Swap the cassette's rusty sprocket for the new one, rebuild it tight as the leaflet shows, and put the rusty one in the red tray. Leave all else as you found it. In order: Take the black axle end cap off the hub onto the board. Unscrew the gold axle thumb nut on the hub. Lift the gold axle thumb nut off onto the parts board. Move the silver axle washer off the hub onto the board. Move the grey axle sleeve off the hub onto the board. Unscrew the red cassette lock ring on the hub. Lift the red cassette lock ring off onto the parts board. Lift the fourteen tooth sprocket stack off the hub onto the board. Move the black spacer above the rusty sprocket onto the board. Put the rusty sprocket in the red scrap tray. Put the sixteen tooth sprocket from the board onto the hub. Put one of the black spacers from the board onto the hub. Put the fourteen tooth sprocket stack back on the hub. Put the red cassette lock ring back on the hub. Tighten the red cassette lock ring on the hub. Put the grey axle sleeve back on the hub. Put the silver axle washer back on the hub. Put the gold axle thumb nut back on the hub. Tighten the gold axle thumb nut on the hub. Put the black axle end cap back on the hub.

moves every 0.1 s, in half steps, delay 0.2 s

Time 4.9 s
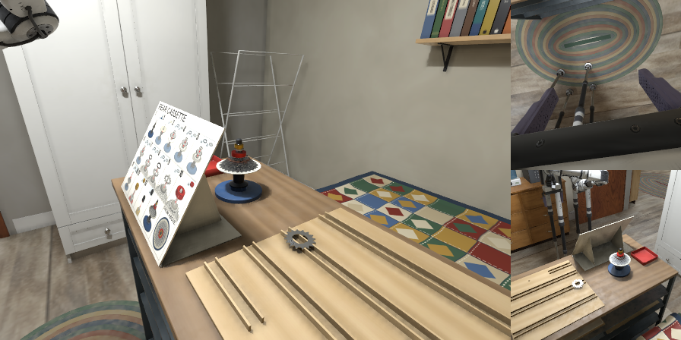C522 R415506322500600500559500419110e382471403

hold
R500494500
R500480500e500482500
R500466500e500464500
R498460499e500458500
R500468500e500466500
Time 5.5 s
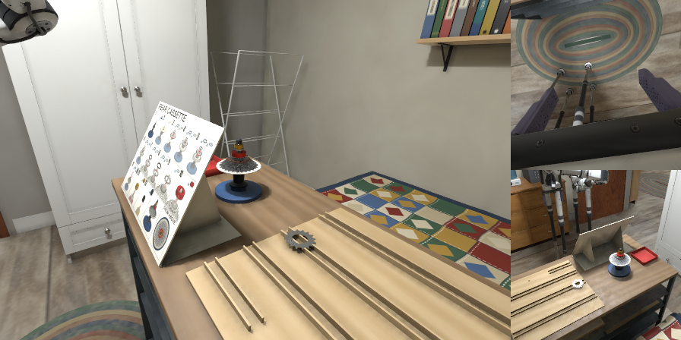C522 R415503322500600499559500419110e382470403

R500482500e502480501
hold
R500500500
hold
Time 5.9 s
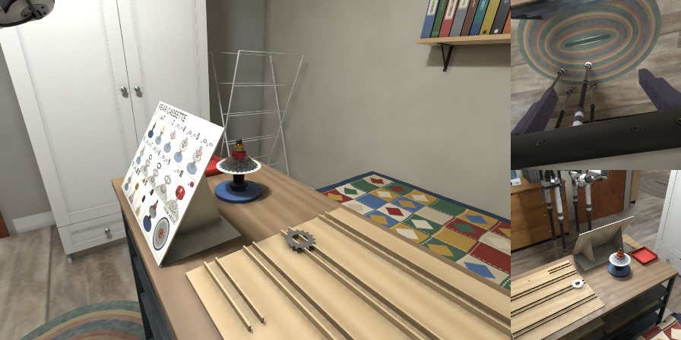C522 R415497322500600500559500419110e382463403

hold
hold
B502498500
B508493500
B515486500
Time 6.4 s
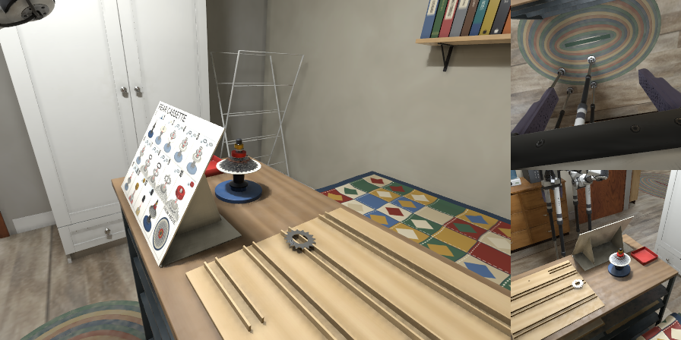C522 R415497322500600500559500419110e382463403

B523480500
B529474500
B534469501
B538465501
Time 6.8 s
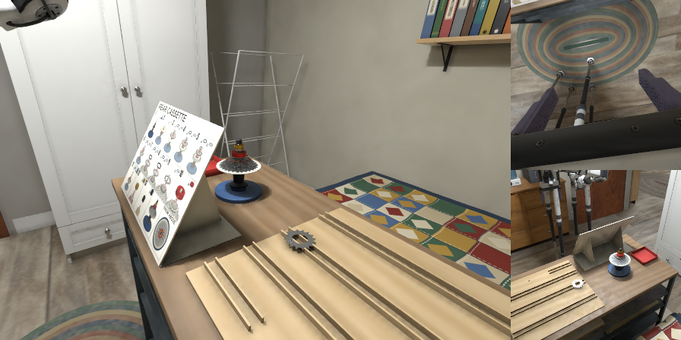C522 R425497321500600500559500419110e390463402

B542462501
B544460500
B545460500
B545460501
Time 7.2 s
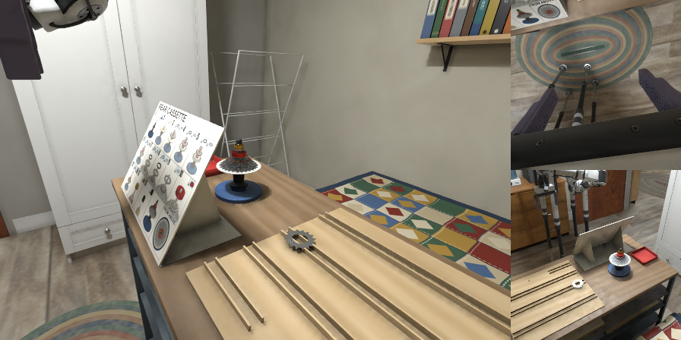C522 R448497319500600500559500419110e412463400

B544461501
B542462501
B538466500
B533470500
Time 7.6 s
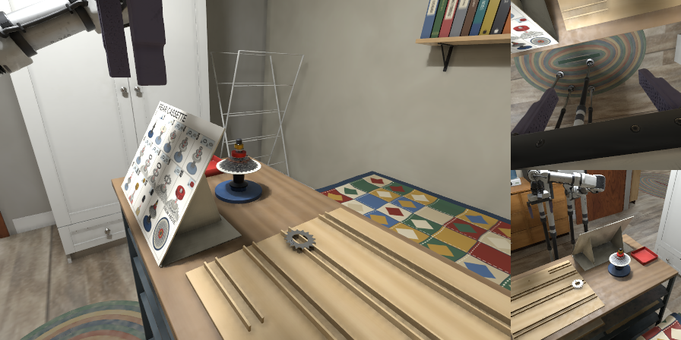C522 R474497317499600500559500419110e438463398

B527475500
B521481501
B515487500
B508493500
